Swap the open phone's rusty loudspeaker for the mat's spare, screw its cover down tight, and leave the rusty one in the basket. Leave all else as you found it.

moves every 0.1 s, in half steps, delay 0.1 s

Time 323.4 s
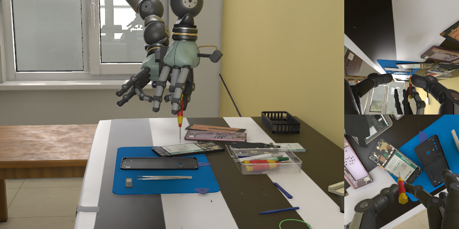C513 R507565538493600494440491421005t500487644i523578645m500511646r477578645e512460477 L491572579504571429600500505029t500525629i523398629m500478631r477397629e439465654

R530504511503592499500
R515504504503558499500
R503500499501520498500
hold
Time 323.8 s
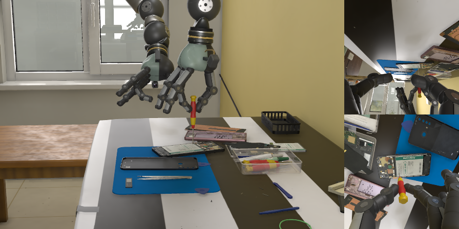C513 R513566540491600498408491462005t500487644i523578645m500511646r477578645e512464475 L491572578503571429600500505029t500525629i523398629m500478631r477397629e439465654

hold
R499498497500500500500
hold
R502502496
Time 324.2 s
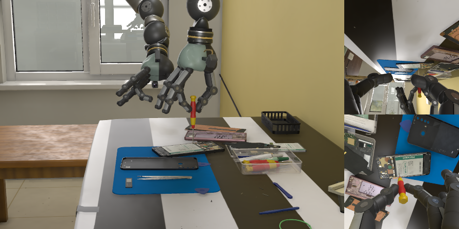C513 R512566540491600498407491463005t500487644i523578645m500511646r477578645e512464474 L491571579504571429600500505029t500525629i523398629m500478631r477397629e439465654

R503504497
R505502498
R504500500
R504500502
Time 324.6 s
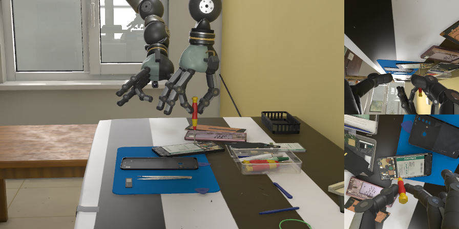C513 R514567540491600498407491463005t500487644i523578645m500511646r477578645e512464475 L491572578504571429600500505029t500525629i523398629m500478631r477397629e439465654

R502500501
R503500499
R503500499
hold
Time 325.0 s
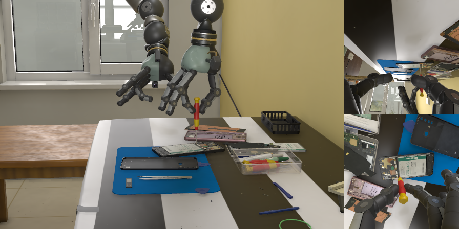C513 R515567540491600498407491463005t500487644i523578645m500511646r477578645e512464475 L491572578504571429600500505029t500525629i523398629m500478631r477397629e439465654

R498498499
hold
hold
hold
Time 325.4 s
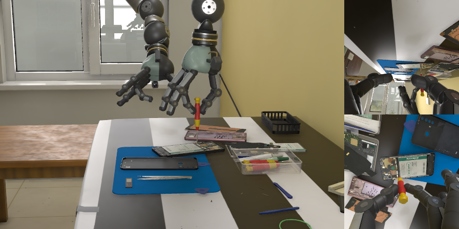C513 R515567541491600498407491463005t500487644i523578645m500511646r477578645e512464475 L491572578503571429600500505029t500525629i523398629m500478631r477397629e439465654

hold
hold
R499500497m500470482
R499502497
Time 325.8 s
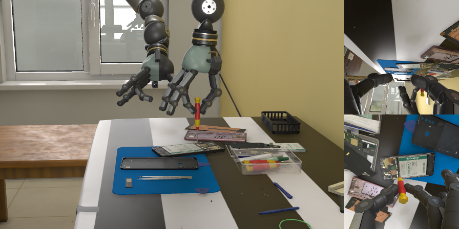C513 R515567541491600498407491463005t500487644i523578645m500511646r477578645e512464475 L491572578503571429600500505029t500525629i523398629m500478631r477397629e439465654

hold
R498500499
hold
hold
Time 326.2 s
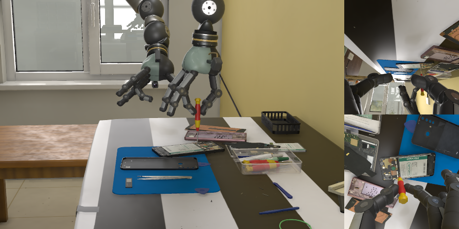C513 R515568541491600498407491463005t500487644i523578645m500511646r477578645e512465476 L491572578504571429600500505029t500525629i523398629m500478631r477397629e439465654

hold
hold
R497500497
R497502497
hold
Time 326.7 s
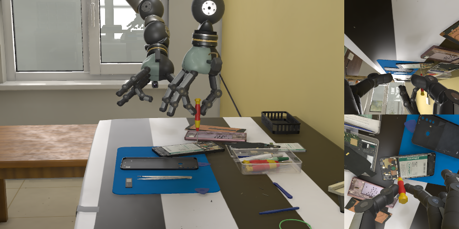C513 R515568541491600498407491463005t500487644i523578645m500511646r477578645e512465476 L491572578504571429600500505029t500525629i523398629m500478631r477397629e439465654

R498500499
R499500497
R501500494
R501498492
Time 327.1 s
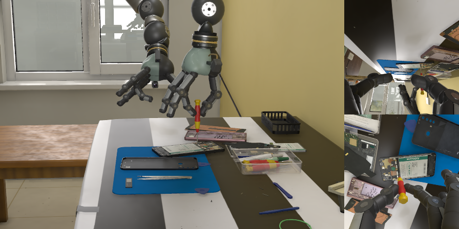C513 R515569540491600498407491463005t500487644i523578645m500511646r477578645e512465476 L491572579504571429600500505029t500525629i523398629m500478631r477397629e439465654

R501498492
R501496494
hold
R499492497
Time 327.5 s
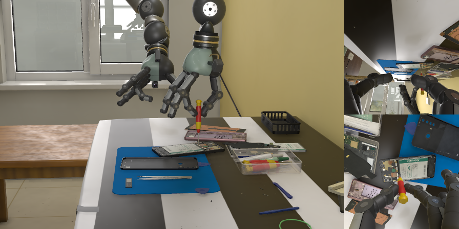C513 R516568539491600498407491463005t500487644i523578645m500511646r477578645e512465474 L491572578503571429600500505029t500525629i523398629m500478631r477397629e439465654

R499490497
R499486497
R496484498
hold
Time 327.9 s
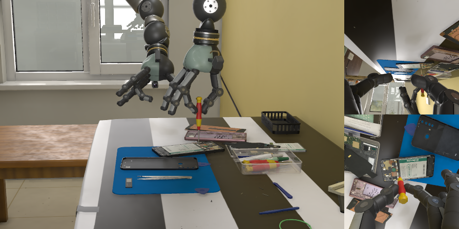C513 R516566539491600498407491463005t500487644i523578645m500511646r477578645e513464474 L491572578503571429600500505029t500525629i523398629m500478631r477397629e439465654

R499496497
R499498497
hold
R497498497500508500500
R490496493500546500500e503494488
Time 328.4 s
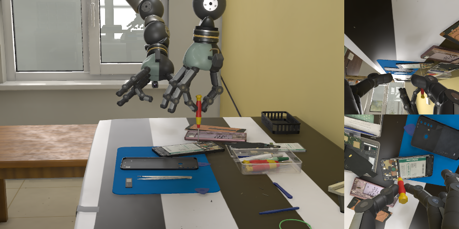C513 R516565539491600498407491463005t500487644i523578645m500511646r477578645e513463474 L491572578503571429600500505029t500525629i523398629m500478631r477397629e439465654

R481496488501586498500e507504468
R473496482501604498500e508522451
R467498480502610501500e507534449
R464498478502610501500
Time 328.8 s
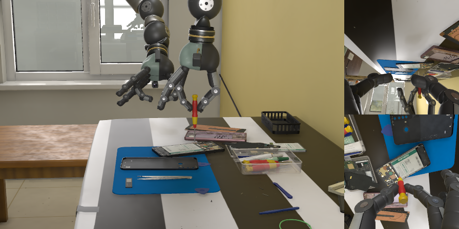C513 R512565537492600503402492515005t500487644i523578645m500511646r477578645e514465467 L491571579504571429600500505029t500525629i523398629m500478631r477397629e439465654

R460498476500608500500
R457498477500610500500
R457500477500610500500e497530472
R459500478500608500500e499504491
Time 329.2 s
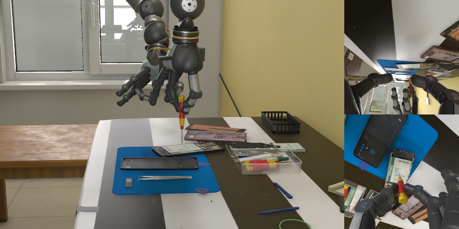C513 R504565533496600509445491583005t500487644i523578645m500511646r477578645e514473457 L491571578503571429600500505029t500525629i523398629m500478631r477397629e438466654

R461502479500606500500e500498500
R465502481501604498500e501492507
R468502484501604498500e504478517
R473502486500606500500e504460530
